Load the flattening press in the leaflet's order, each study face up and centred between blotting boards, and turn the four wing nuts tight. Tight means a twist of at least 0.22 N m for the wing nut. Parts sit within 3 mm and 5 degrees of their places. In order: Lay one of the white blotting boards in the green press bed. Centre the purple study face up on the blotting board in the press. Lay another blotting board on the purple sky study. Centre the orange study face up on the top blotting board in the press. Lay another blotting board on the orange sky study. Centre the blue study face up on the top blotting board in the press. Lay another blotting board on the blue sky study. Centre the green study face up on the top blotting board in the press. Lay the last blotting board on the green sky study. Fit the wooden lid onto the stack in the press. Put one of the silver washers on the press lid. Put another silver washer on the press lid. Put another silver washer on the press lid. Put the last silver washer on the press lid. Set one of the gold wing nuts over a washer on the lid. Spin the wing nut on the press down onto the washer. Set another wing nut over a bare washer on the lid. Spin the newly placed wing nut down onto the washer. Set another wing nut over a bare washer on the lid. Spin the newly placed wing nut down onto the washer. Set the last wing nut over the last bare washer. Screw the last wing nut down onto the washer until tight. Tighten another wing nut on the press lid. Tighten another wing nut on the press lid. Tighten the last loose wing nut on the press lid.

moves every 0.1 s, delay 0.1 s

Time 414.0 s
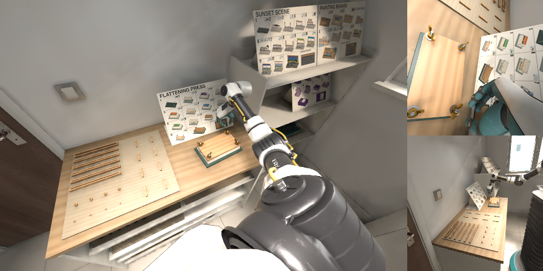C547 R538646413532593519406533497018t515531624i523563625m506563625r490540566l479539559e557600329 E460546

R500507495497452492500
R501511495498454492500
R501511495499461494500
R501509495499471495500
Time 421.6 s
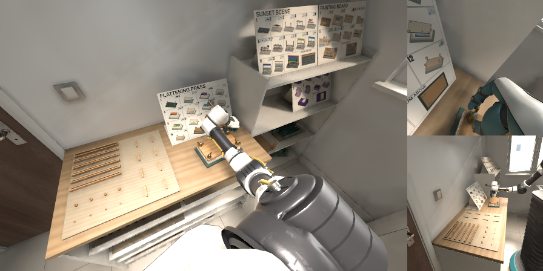C547 R540659412492598518590499544015t502533623i523559625m511567627r490542559l479541554e546619314 E460546

Rr500500503l500499502
Ri500501500r500500502l500499502
R503501493498501500500t513501502i500501501m497494498
R502501493498494498500t513499502i500502501m496496499r500500502l501500501
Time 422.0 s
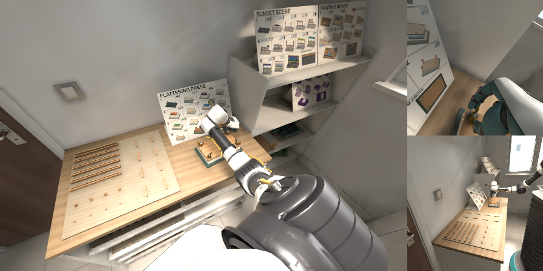C547 R540659412492598519591499541016t501533622i523560625m511567627r490541563l478539557e545619315 E460546

R502501494497485495500t512497501i500504500m496498498l501500502
R502501495495471492500t512495501i500505500m496499498r500500502l500500502
R501500495494460489500t510495501m496498498
R501499496494453487500t511495502
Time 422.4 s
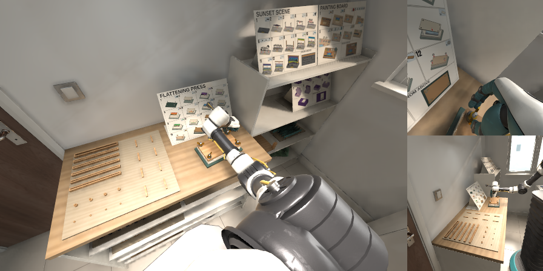C547 R540659412494598516584496555018t504532623i523563625m510568626r490541565l479539559e550620312 E460546

R500497497495453488500t509497501m497498499
R499492497497461490500t503499500
R496486495498471493500t499502500i500499500
R491478488498480496500t498509498i500496499m500496499l501500499
